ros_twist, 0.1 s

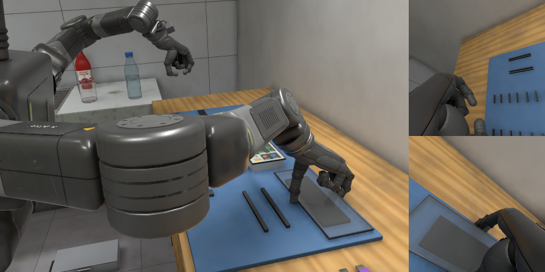R 647 -185 24, 0 0 -100, 100 -1 0, 84, tips 15 0 125, 24 99 126, 6 98 125, -10 43 56, -22 41 51. L 458 366 163, -1 0 -100, -88 -48 0, 11, tips 18 -28 106, 17 -66 108, 6 -43 74, -10 -40 66, -22 -39 60. Base. Camera 330 -665 407, 17 90 -41, 98 -21 -5

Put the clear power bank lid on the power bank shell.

right_twist: {linear: {x: 0.005, y: 0.003, z: 0.082}, angular: {x: 0.00, y: 0.00, z: 0.00}}
right_gripper: {position: 0.069}
right_thumb: {thumb_x: 0.000, thumb_y: 0.000, thumb_z: 0.000}
right_index: {index_x: 0.000, index_y: 0.000, index_z: 0.000}
right_middle: {middle_x: 0.000, middle_y: 0.000, middle_z: 0.000}
right_ring: {ring_x: 0.000, ring_y: 0.000, ring_z: 0.000}
right_little: {little_x: 0.000, little_y: 0.000, little_z: 0.000}
left_twist: {linear: {x: 0.000, y: 0.000, z: 0.000}, angular: {x: 0.00, y: 0.00, z: 0.00}}
left_gripper: {position: 0.011}
left_thumb: {thumb_x: 0.000, thumb_y: 0.000, thumb_z: 0.000}
left_index: {index_x: 0.000, index_y: 0.000, index_z: 0.000}
left_middle: {middle_x: 0.000, middle_y: 0.000, middle_z: 0.000}
left_ring: {ring_x: 0.000, ring_y: 0.000, ring_z: 0.000}
left_little: {little_x: 0.000, little_y: 0.000, little_z: 0.000}
cmd_vel: {linear: {x: 0.000, y: 0.000}, angular: {z: 0.00}}
